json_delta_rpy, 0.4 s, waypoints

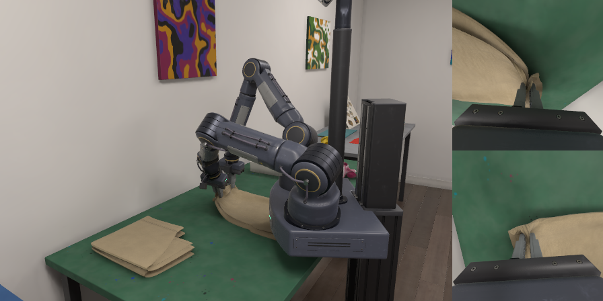R 346 -423 868, 5 -14 -99, -91 41 -10, 9. L 389 -320 860, -12 -45 -88, 91 -41 8, 7. Base. Camera 210 1107 1416, 10 -97 -24, -100 -10 -2

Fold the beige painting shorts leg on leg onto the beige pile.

{"right": {"position": {"x": -11.3, "y": 6.5, "z": 48.7}, "rotation": {"roll": -1.7, "pitch": -4.4, "yaw": 0.1}, "grip": 0.05}, "left": {"position": {"x": -11.6, "y": 6.3, "z": 52.8}, "rotation": {"roll": -2.0, "pitch": -5.2, "yaw": 0.1}, "grip": 0.06}, "base": {"forward": 0.1, "left": 0.1, "turn_left": 0.0}}
